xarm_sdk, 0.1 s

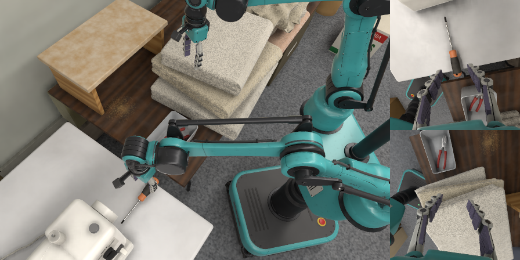R 518 -405 1050, 0 1 -100, 33 -94 -1, 64. L 742 -37 852, 0 1 -100, 70 -71 -1, 64. Camera 691 296 1791, -15 -48 -87, -98 18 7
right.set_servo_cartesian([517.5, -405.1, 1050.0, -179.6, -0.4, 19.4])
right.set_gripper_position(466)
left.set_servo_cartesian([741.7, -37.4, 852.2, -179.7, -0.2, 44.6])
left.set_gripper_position(467)

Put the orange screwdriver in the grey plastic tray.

right.set_servo_cartesian([488.1, -461.2, 1053.4, -179.9, -0.1, 19.3])
left.set_servo_cartesian([741.6, -37.3, 852.5, -179.7, -0.2, 44.6])
